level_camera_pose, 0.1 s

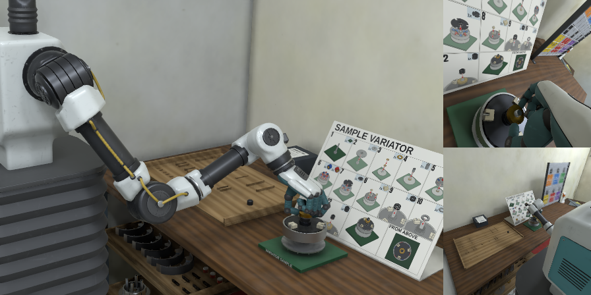R 233 663 1437, 3 100 -1, 94 -3 -34, 17, tips 17 24 107, 17 69 108, 7 43 74, -10 40 66, -21 39 60. Base. Camera 761, 1 32 95, 100 -4 0
R558666609503600499594497466017t500500500i500500500m500500500r500500500l500500500 B500500500

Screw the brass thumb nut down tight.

R558666610502600500595498468001t500509496i502489495m500500497r500500497l501500497
